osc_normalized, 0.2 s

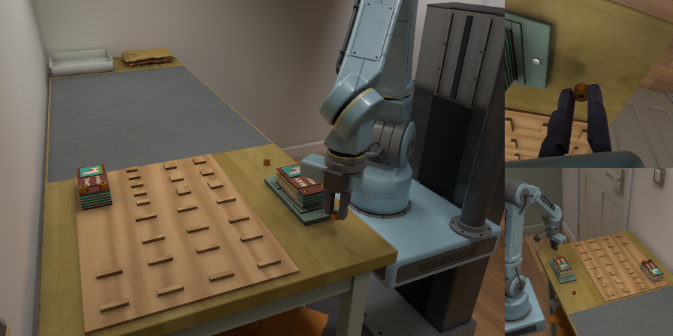R 327 214 834, 1 0 -100, -48 88 0, 15. Camera 714 749 1247, -34 -83 -45, -92 38 -1

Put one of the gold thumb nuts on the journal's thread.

[-0.030, -0.087, 0.144, 0.001, -0.002, 0.417, 1.00]
